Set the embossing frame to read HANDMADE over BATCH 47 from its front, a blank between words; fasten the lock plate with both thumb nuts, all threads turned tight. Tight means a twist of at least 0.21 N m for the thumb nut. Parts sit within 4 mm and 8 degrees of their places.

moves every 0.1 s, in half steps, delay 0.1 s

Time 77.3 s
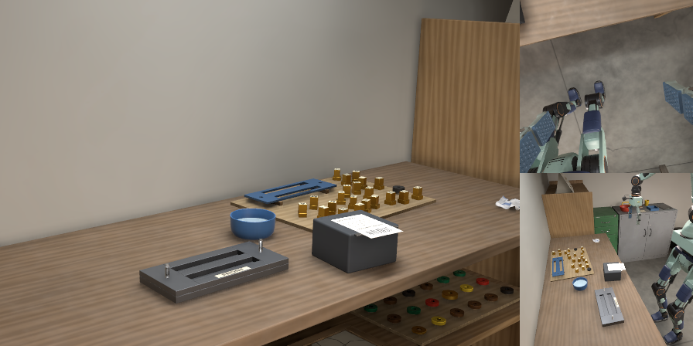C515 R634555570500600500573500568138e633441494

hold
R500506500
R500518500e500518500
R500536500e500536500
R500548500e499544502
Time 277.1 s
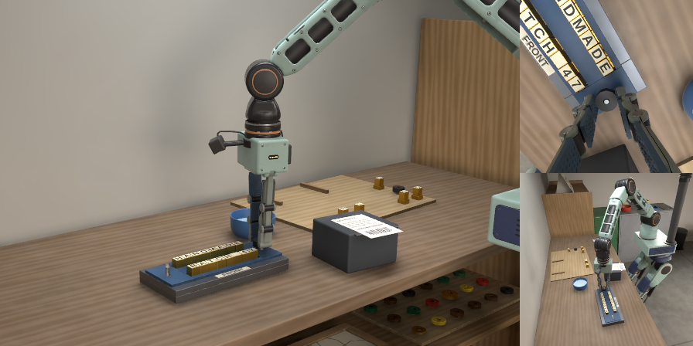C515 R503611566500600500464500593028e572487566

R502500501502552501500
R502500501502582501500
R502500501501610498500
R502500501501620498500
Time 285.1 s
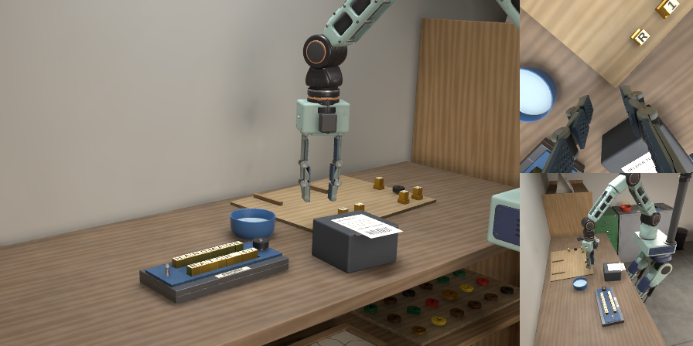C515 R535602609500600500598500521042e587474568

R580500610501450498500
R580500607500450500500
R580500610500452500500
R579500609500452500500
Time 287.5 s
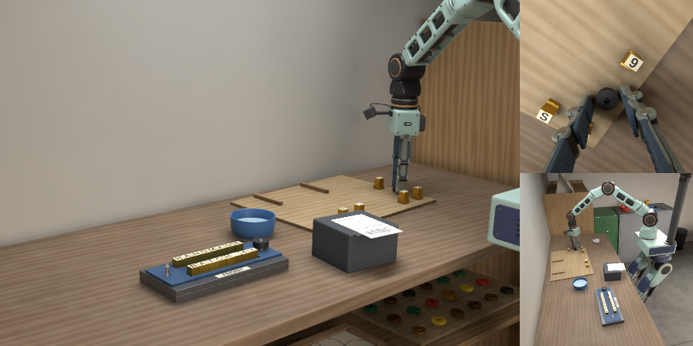C515 R589616682500600501499500600036e617497615

hold
hold
R500494500
R500468500
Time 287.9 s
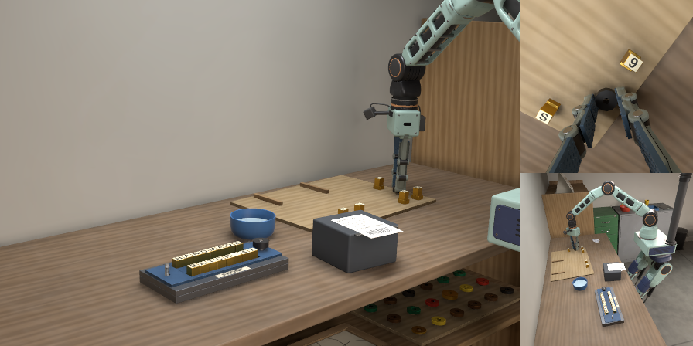C515 R589616682500600501499499600028e617497615

R498442499
R496446495499498502500
R490468488497496501500
R482482479498492499500
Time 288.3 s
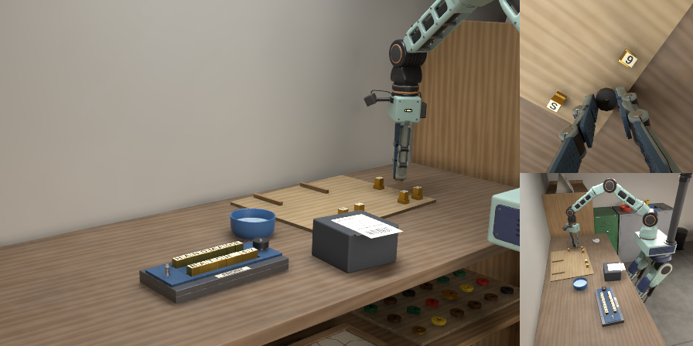C515 R589607682500600501498499600028e618493612

R473484470500486500500
R462482456500480500500
R454486445500476500500
R442486434500472500500
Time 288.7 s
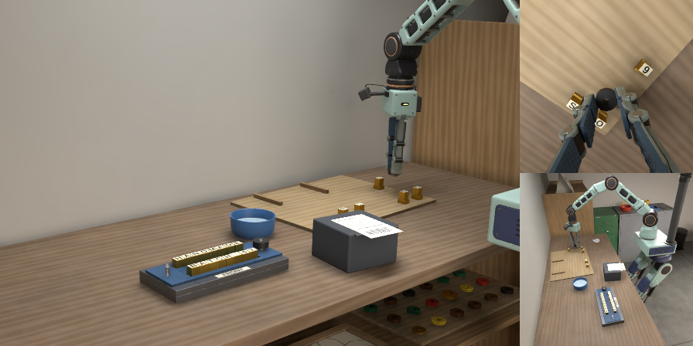C515 R583603675500600500488500599028e617488608

R434486423498468499500
R425488411498462499500
R421490405498458499500
R417492400498456499500
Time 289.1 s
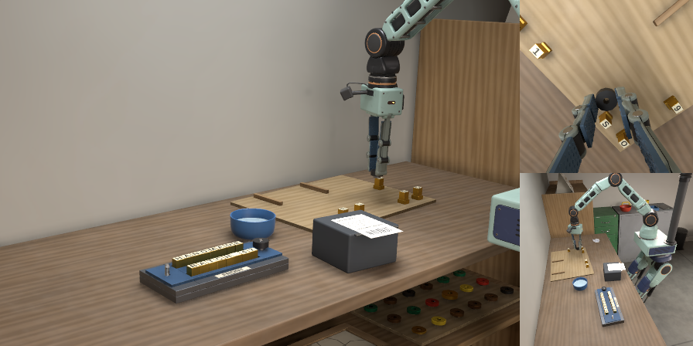C515 R569600659500600500465500594028e613482601

R415496399500456500500
R415498399499456502500
R417498400497458501500
R418500401497458501500
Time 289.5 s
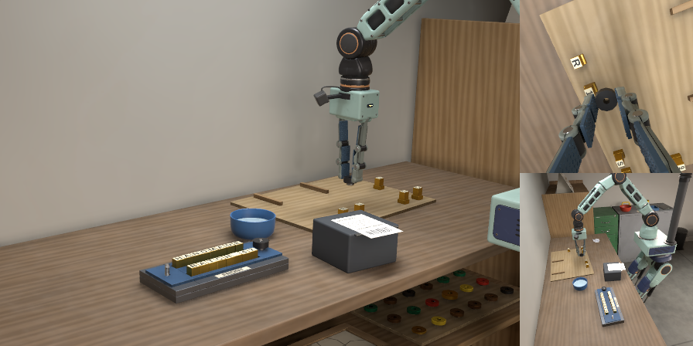C515 R551599637500600501436500577028e606478593

R418502398500456500500
R416502397499456502500
R415500399499456502500
R416500402500458500500
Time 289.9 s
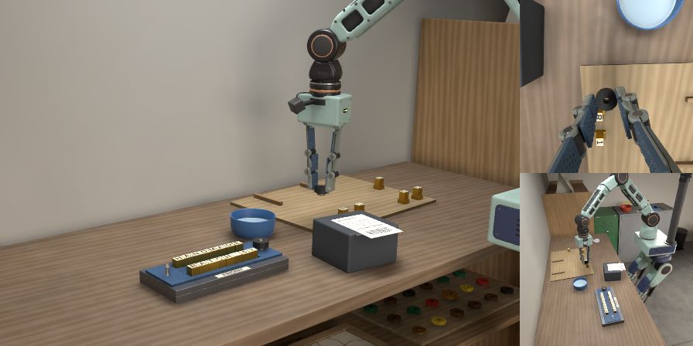C515 R535599618500600501417500555028e598478588

R415500399500458500500
R416502397499456502500
R417500400499456502500
R416500397499456502500
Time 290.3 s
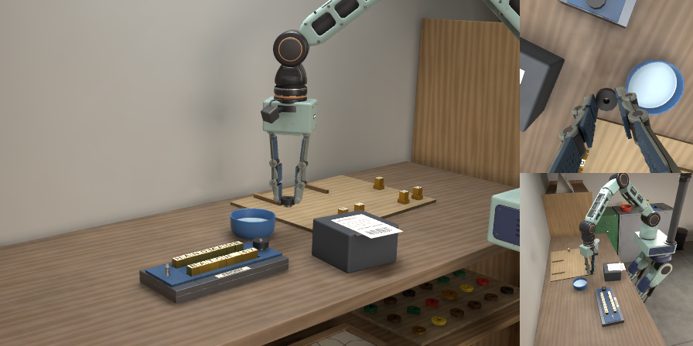C515 R514600593500600500402500522028e587482583

R418502401499458502500
R415502399499456502500
R417504400500456500500
R417506400500458500500
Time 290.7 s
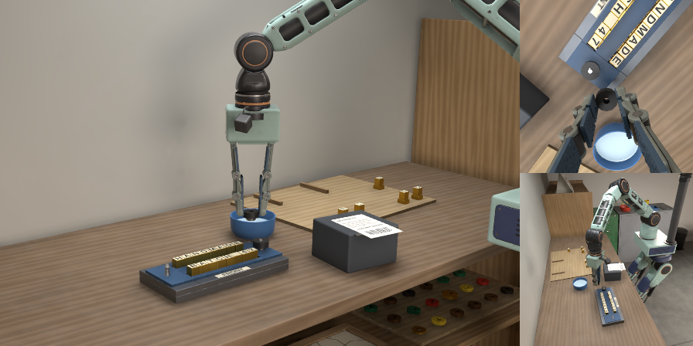C515 R498600574500600500400500493028e574491576

R418508401501458503500
R424508408501460503500
R432508419499464502500
R441510431499470502500
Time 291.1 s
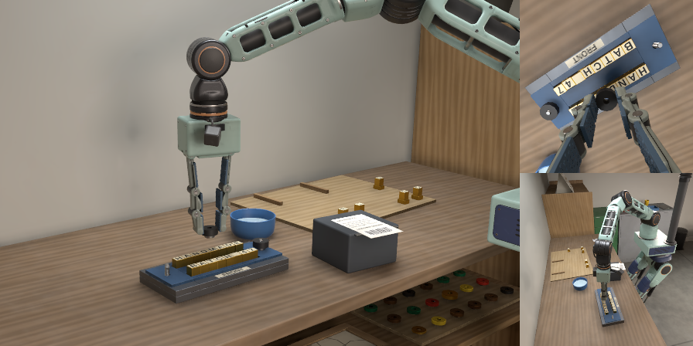C515 R478601550501600501409501458028e559504565

R452510441499474502500
R460508452501480503500
R468510463501484503500
R479510475499490502500
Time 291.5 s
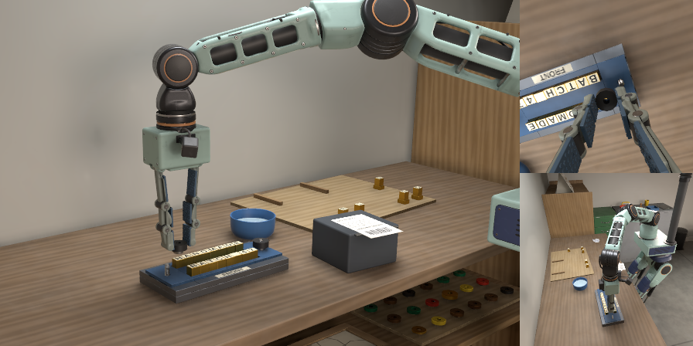C515 R468603538501600500419501442028e551518553

R488510485499494502500
hold
R498502499
R499500502500500500500
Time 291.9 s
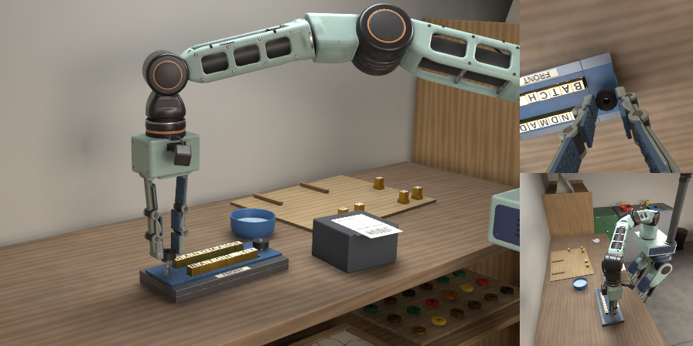C515 R464605533500600500423500436028e549523549

hold
hold
hold
R501502498
R502506496500502500500
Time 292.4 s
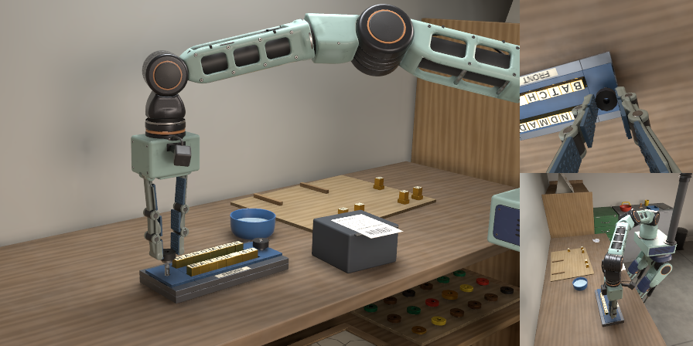C515 R464605533500600500423500436028e549523549

R501508498500516500500
R500510500500530500500
R500512500500536500500
R500512500500534500500
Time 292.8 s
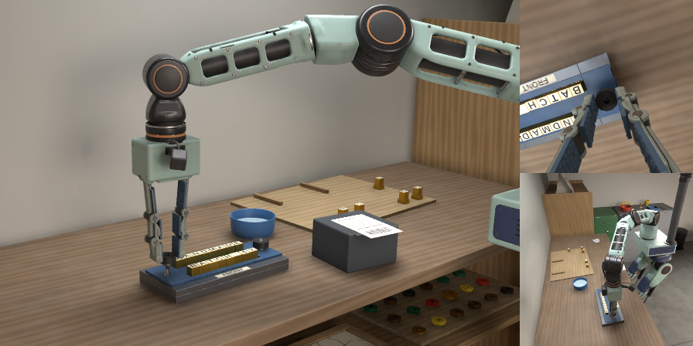C515 R464606533500600500416500445028e549523549

R500512500500520500500
R502510501500506500500
R500510500
R503510499
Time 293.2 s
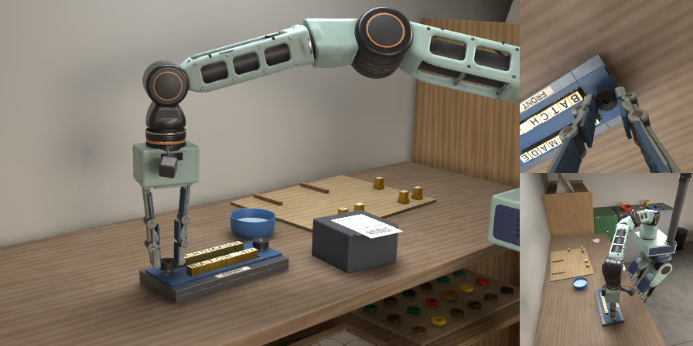C515 R464609533500600500409500460028e549524548

hold
hold
R503508499501536498500
R502506501501572498500
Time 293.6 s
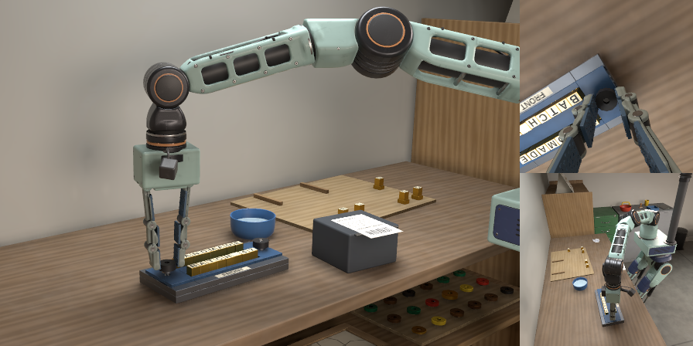C515 R464609533499600500409499460028e549524548

R502506501501594498500
R502506501501608498500
R502506501500610500500
R502506501500614500500
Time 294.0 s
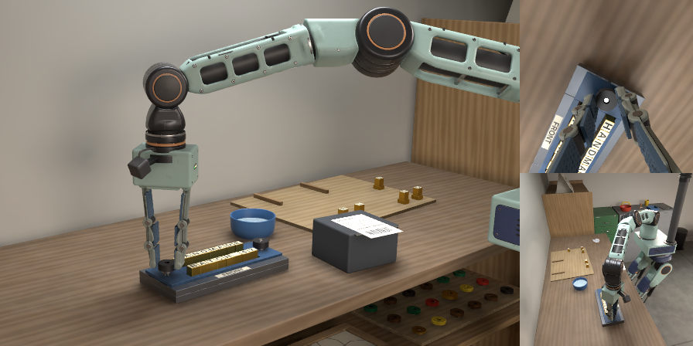C515 R464610533500600500403500524028e549523546

R502504501501614498500
R502504501501614498500
R502504501500612500500
R502504501500614500500e500498496
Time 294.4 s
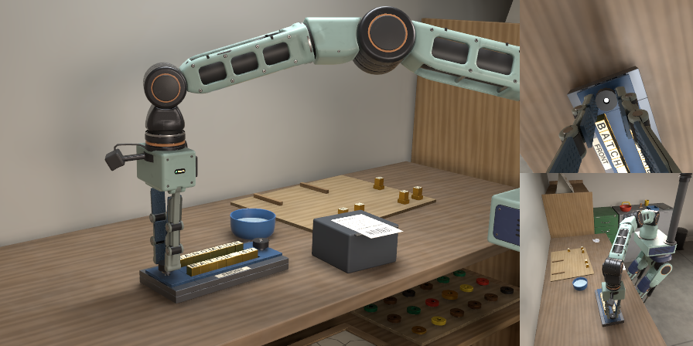C515 R464610533500600500453500588028e549523544

R503502499500610500500
R503502499500612500500
R503502499500614500500
R502502501500612500500
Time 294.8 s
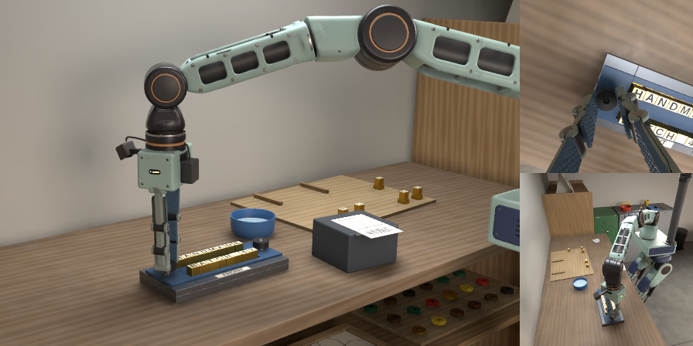C515 R464610533500600500535500593028e549522542

R503500499500614500500
R501500498500614500500
R501500498500614500500
R500500500500612500500
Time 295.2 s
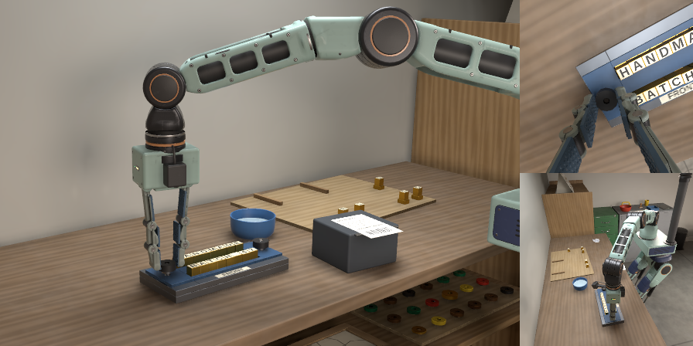C515 R464610533500600500594500535028e549521539

R500500500500610500500
R500498500502612501500
R500498500502598501500
R500498500500584500500
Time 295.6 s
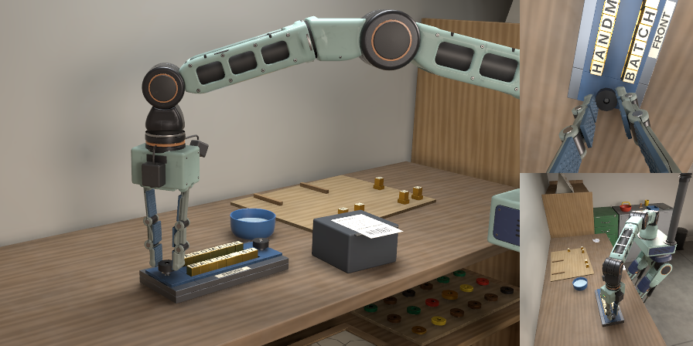C515 R464610533500600500589500455028e549521537

R500498500500550500500
hold
R500498500502502501500
hold
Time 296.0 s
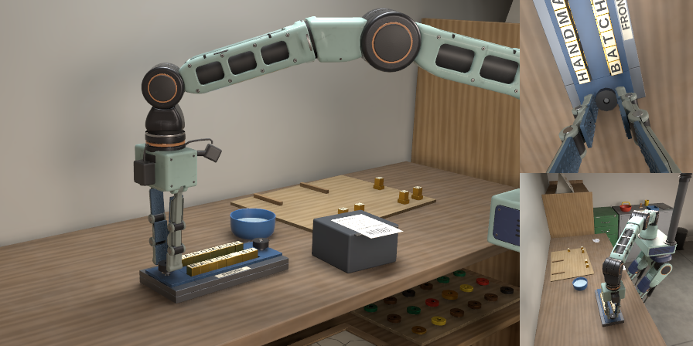C515 R464610533500600500564500423028e549521535

hold
R500498500500500500510
R500498500500500500506
hold
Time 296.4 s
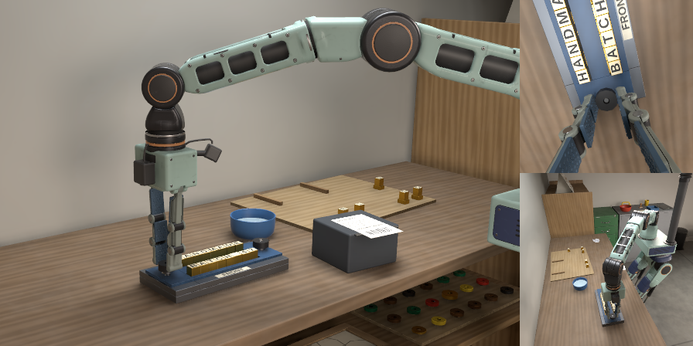C515 R464610533500600500564500423028e549521535

hold
R500500500500494500500
R500498500500464500500
R500498500500428500500
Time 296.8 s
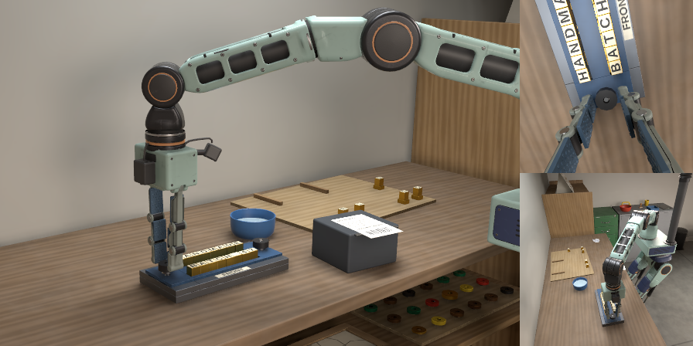C515 R464609533500600500568500426034e549521535

R500498500500400500500
R500500500500386500500
R500500500500384500500
R500500500500384500500
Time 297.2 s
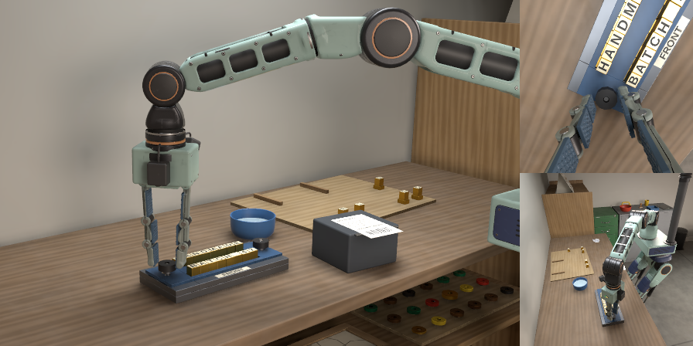C515 R464609533500600500600500493034e549521537

R500500500500380500500
R502500501501382498500
R502502501501382498500
R500502500498380499500e497508519
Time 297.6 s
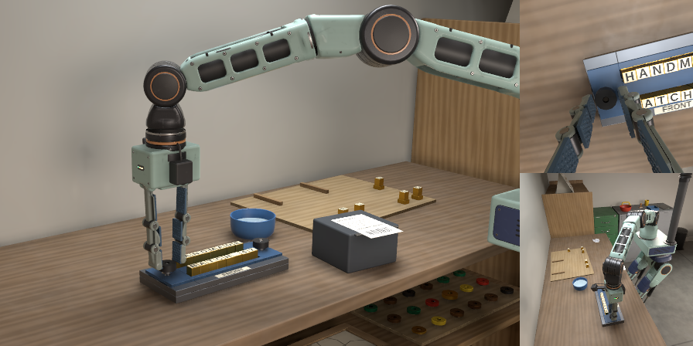C515 R464609533500600501575500566034e549521540

R500500500498380499500
R499500502500382500500
R500500500500384500500
R500500500500382500500
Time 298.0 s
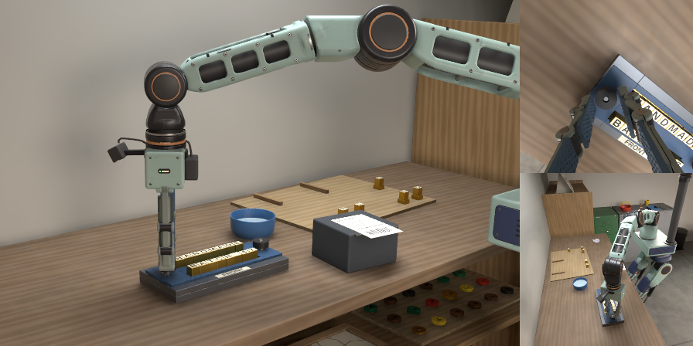C515 R464609533500600500495500600034e549522543

R500500500500380500500
R500500500500382500500
R500500500501380498500
R501500498501382498500
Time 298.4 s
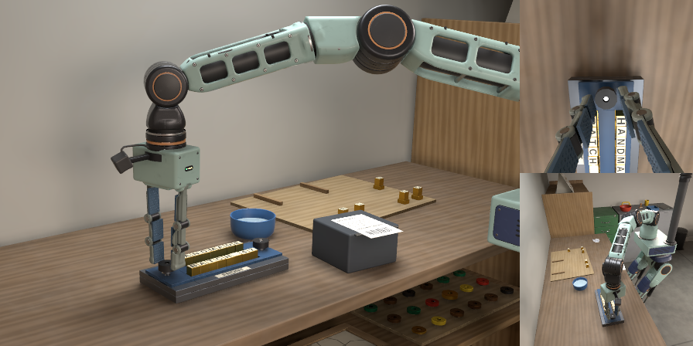C515 R464609533500600500419500559034e549522546

R501502498498384499500
R500502500498382499500
R499502502500394500500
R500502500500412500485
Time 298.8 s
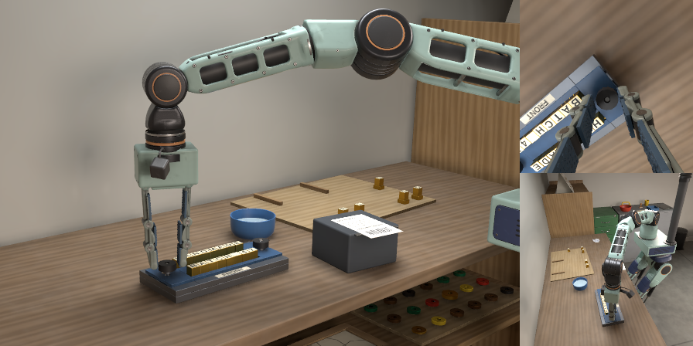C515 R464609533500600500404500473034e549524547

R500502500500446500500
R500500500500482500500
R502500501500498500500
hold
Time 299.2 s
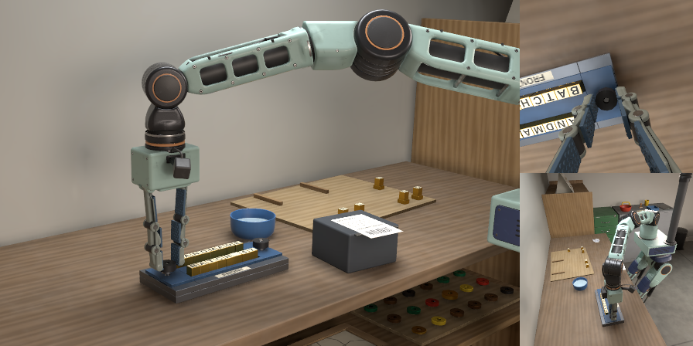C515 R464610533500600500423500436028e549525548

hold
R502500501500506500500
R502500501500538500500
R502500501500574500500e500498500
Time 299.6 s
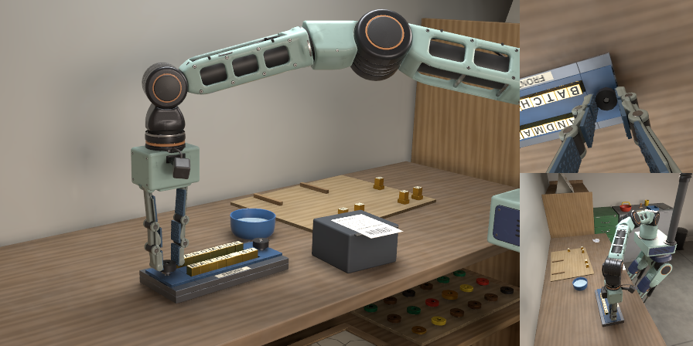C515 R464610533500600500422500437028e549525548

R502500501500600500500
R502500501500614500500
R502500501502620501500
R502500501502622501500
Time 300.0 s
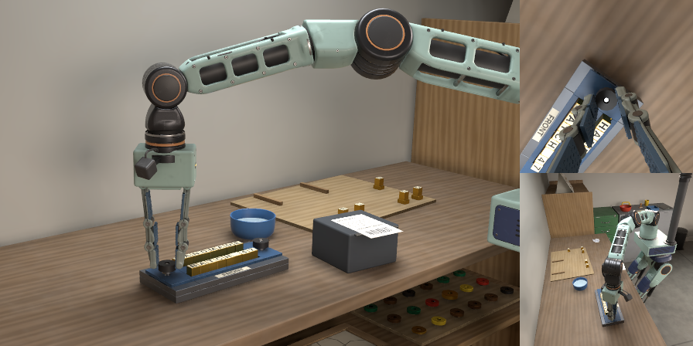C515 R464610533500600500400500499028e549524547

R502500501500620500500
R502500501502622501500
R502500501503622499500
R502500501500622500500
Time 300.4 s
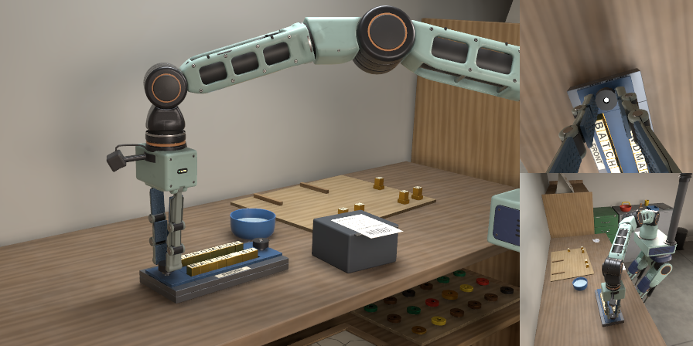C515 R464610533500600500447500585028e549523545

R502500501502620501500
R500500500501618498500
R500500500501620498500
R500500500502620501500e501496494
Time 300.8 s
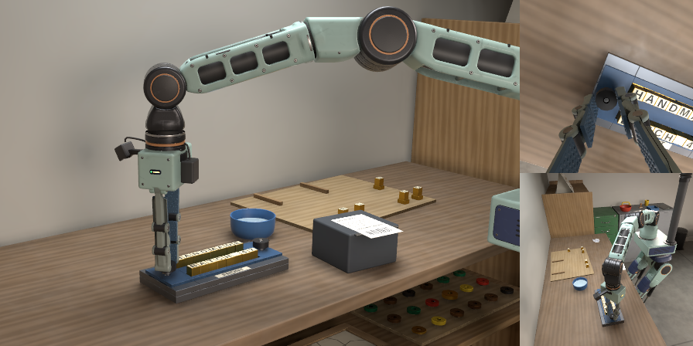C515 R464610533500600500534500594028e549522542

R502500501502618501500
R500500500500618500500
R500498500500618500500
R500498500500620500500
